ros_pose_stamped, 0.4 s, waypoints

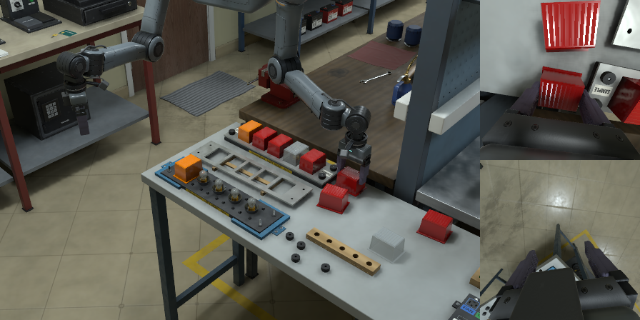R 540 -246 208, 0 0 -100, -63 -78 0, 94. L 154 542 58, -1 0 -100, -18 -98 0, 74. Base. Camera 1625 1054 1154, -70 -45 -56, -53 85 -1
right_pose: {position: {x: 0.5403, y: -0.2460, z: 0.2078}, orientation: {x: 0.943, y: -0.332, z: 0.000, w: 0.001}}
right_gripper: {position: 0.0940}
left_pose: {position: {x: 0.1540, y: 0.5421, z: 0.0585}, orientation: {x: 0.996, y: -0.091, z: -0.003, w: 0.000}}
left_gripper: {position: 0.0737}
base: {forward: 0.0000, left: 0.0000, turn_left: 0.000}

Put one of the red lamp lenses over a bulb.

right_pose: {position: {x: 0.5401, y: -0.2457, z: 0.2076}, orientation: {x: 0.943, y: -0.332, z: 0.000, w: 0.001}}
left_pose: {position: {x: 0.1764, y: 0.5263, z: 0.1128}, orientation: {x: 0.991, y: -0.131, z: 0.001, w: 0.003}}
left_gripper: {position: 0.0717}
base: {forward: 0.0000, left: 0.0002, turn_left: 0.000}
